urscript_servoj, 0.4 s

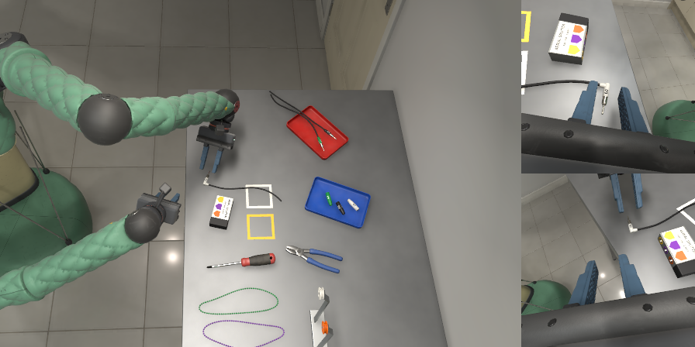R joints 65 -5 -60 82 -85 81 -47, 649 405 116, -44 63 -64, 82 57 0, 30. L joints 116 4 122 113 92 100 -164, 608 571 55, 45 -64 -62, -82 -58 0, 30. Torso joints 580. Camera 1290 105 1505, -34 35 -87, 62 78 7
servoj([1.1273, -0.0895, -1.0475, 1.4295, -1.4857, 1.4083, -0.8229]) # right
rq_move(186) # right
servoj([2.0299, 0.0639, 2.1275, 1.9749, 1.5992, 1.7402, -2.8545]) # left
rq_move(186) # left
set_torso([0.580])

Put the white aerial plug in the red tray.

servoj([2.0047, 0.0615, 2.1571, 1.9708, 1.6294, 1.7234, -2.8628]) # left
